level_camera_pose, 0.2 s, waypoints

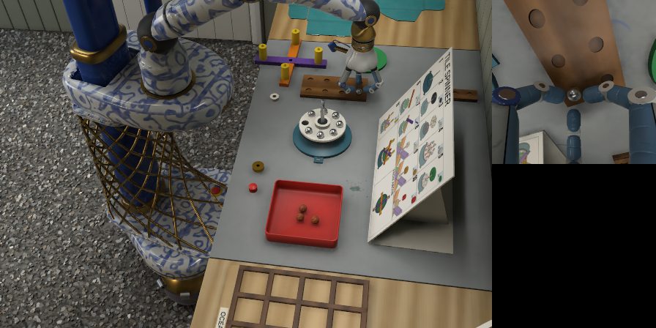R 236 1198 1372, -1 100 -1, 90 1 44, 26, tips 0 -21 132, 18 10 133, -18 10 133. Base. Camera 1228, -5 73 68, 100 7 0
R559800593499600499590501544026t500500500i500500500m500500500 B500500500

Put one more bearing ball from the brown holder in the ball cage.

R559803593499600499590501544025
